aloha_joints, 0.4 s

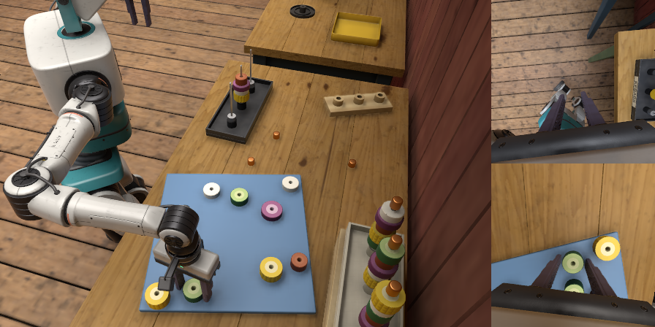R joints 80 124 -82 87 -84 89 -77, 130 -703 30, 0 0 -100, -66 75 0, 60. L joints 139 51 -93 121 -46 102 -54, 283 193 239, 1 0 -100, 79 -62 1, 40. Torso joints 383. Base. Camera 76 -1103 870, 29 62 -73, 91 -42 0
[2.426, 0.885, -1.631, 2.114, -0.797, 1.788, -0.936, 0.31, 1.389, 2.156, -1.435, 1.526, -1.474, 1.556, -1.343, 0.47, 0.383, 0.000, 0.000, 0.000]

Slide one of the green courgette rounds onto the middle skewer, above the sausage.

[2.426, 0.884, -1.631, 2.114, -0.797, 1.788, -0.936, 0.31, 1.389, 2.156, -1.435, 1.526, -1.474, 1.556, -1.343, 0.45, 0.383, 0.000, 0.000, 0.000]
